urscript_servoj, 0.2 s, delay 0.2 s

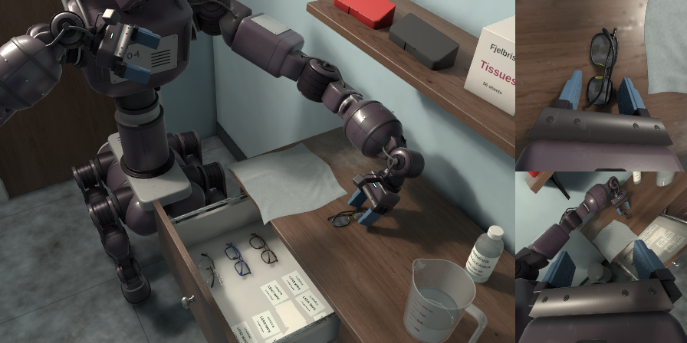R joints 79 65 -19 143 80 -62 -125, 469 -61 1255, 43 82 -38, 80 -54 -27, 94. L joints 79 45 -46 32 -80 92 -105, 796 340 871, -14 -52 -84, -97 24 1, 57. Torso joints 176. Camera 1466 -337 1826, -65 36 -67, 48 88 1
servoj([1.3840, 1.1283, -0.3246, 2.4959, 1.3940, -1.0785, -2.1850]) # right
rq_move(0) # right
servoj([1.3738, 0.7817, -0.8023, 0.5569, -1.3953, 1.6095, -1.8391]) # left
rq_move(99) # left
set_torso([0.176])

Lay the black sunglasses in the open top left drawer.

servoj([1.3798, 0.7765, -0.8059, 0.5441, -1.3980, 1.6149, -1.8412]) # left
rq_move(116) # left
